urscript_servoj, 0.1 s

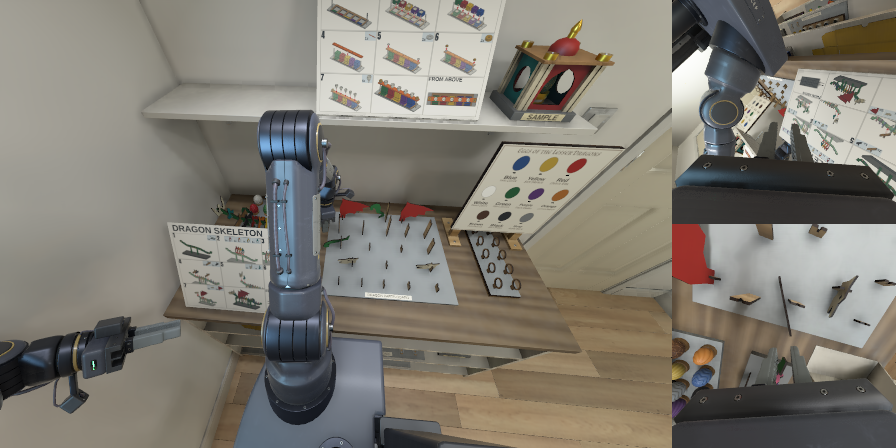R joints 85 17 -9 100 8 47 -119, 59 -607 122, 4 6 -100, -37 93 4, 18. L joints -25 64 15 70 31 85 100, 330 -193 253, -78 -45 -42, 62 -57 -54, 18. Torso joints 531. Base. Head -86 49. Camera -23 -80 761, 5 -65 -76, -100 -7 0
servoj([1.4774, 0.2966, -0.1502, 1.7384, 0.1335, 0.8271, -2.0763]) # right
rq_move(213) # right
servoj([-0.4384, 1.1103, 0.2569, 1.2178, 0.5344, 1.4874, 1.7450]) # left
rq_move(213) # left
set_torso([0.531])
set_base([0.000, 0.000, 0.0000])
set_head([-1.4986, 0.8635])

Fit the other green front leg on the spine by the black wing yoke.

servoj([1.5254, 0.3441, -0.1296, 1.7969, 0.1633, 0.6966, -2.2028]) # right
set_base([0.000, 0.000, -0.0001])
set_head([-1.4972, 0.8632])
